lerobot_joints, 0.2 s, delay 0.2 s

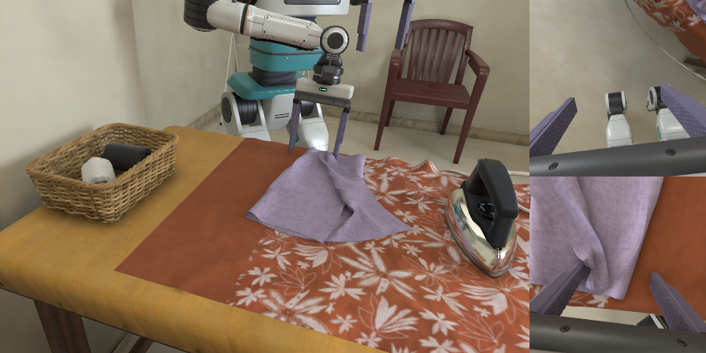R joints 82 35 -95 93 -105 85 105, 500 -193 21, 7 -13 -99, -71 -71 4, 100. L joints 106 30 -83 111 109 -98 83, 372 86 238, 0 0 -100, 0 -100 0, 128. Torso joints 242. Camera 1202 -699 409, -77 41 -48, 45 89 4
{"right_j1.pos": 81.8, "right_j2.pos": 35.0, "right_j3.pos": -94.8, "right_j4.pos": 93.3, "right_j5.pos": -104.8, "right_j6.pos": 85.3, "right_j7.pos": 105.0, "right_grip.pos": 78, "left_j1.pos": 106.2, "left_j2.pos": 29.7, "left_j3.pos": -83.4, "left_j4.pos": 110.7, "left_j5.pos": 108.5, "left_j6.pos": -98.4, "left_j7.pos": 83.1, "left_grip.pos": 100, "t1.pos": 241.6}

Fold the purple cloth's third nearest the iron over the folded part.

{"right_j1.pos": 81.7, "right_j2.pos": 40.2, "right_j3.pos": -95.0, "right_j4.pos": 99.5, "right_j5.pos": -105.4, "right_j6.pos": 85.4, "right_j7.pos": 106.1, "right_grip.pos": 78, "left_j1.pos": 106.2, "left_j2.pos": 29.7, "left_j3.pos": -83.4, "left_j4.pos": 110.7, "left_j5.pos": 108.5, "left_j6.pos": -98.4, "left_j7.pos": 83.1, "left_grip.pos": 100, "t1.pos": 241.6}
